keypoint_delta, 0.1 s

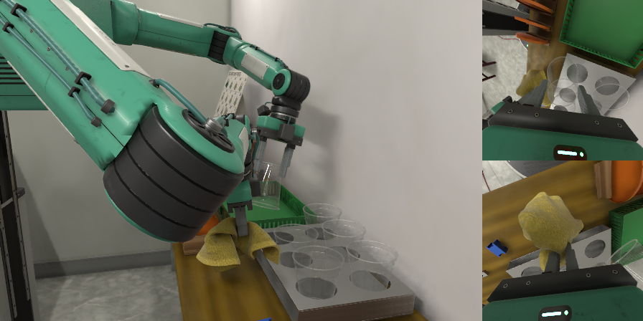R 3 323 748, 11 97 21, -9 -20 98, 11. L 71 241 904, -24 95 -21, 90 29 31, 59. Base. Camera 452, 0 23 97, 100 0 0

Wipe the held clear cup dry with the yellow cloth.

R507527514484501472483509464 L502499526475496483489485484 B500500500
